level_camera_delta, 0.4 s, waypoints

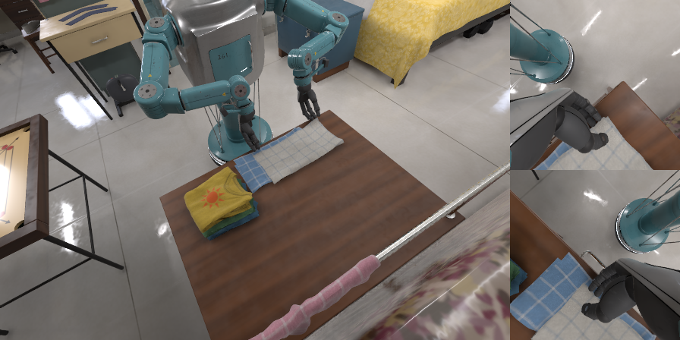R -77 667 589, 41 61 -68, -31 80 52, 25, tips 14 27 124, 21 67 126, 4 67 126. L 164 668 733, 41 61 -68, 31 -80 -52, 24, tips 15 -27 124, 21 -67 125, 4 -67 125. Base. Camera 1430, -10 81 58, 99 12 0

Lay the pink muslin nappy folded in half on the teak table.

R487495519500500500501t500500500i500500500m500499500 L488495519500500500501t500500500i500500500m500500500 B501500500
